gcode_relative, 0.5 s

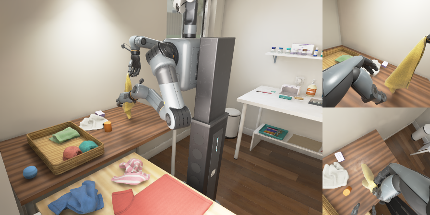R 504 23 1094, -18 66 -73, 19 -70 -68, 0, tips 15 41 121, 24 55 123, 6 57 123, -13 53 121. L 397 137 951, 45 -59 -67, -79 -61 0, 67, tips 16 -5 124, 27 -89 125, 6 -89 125, -16 -89 121. Base. Camera -560 910 1378, 61 -70 -36, -75 -66 2

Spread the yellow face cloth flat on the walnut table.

T1 G91 G1 X0.1 Y5.1 Z0.5 A1.4 B0.3 C-2.3 S0.0
T2 G91 G1 X-2.1 Y-1.0 Z-1.2 A-0.1 B-0.4 C1.2 S67.6
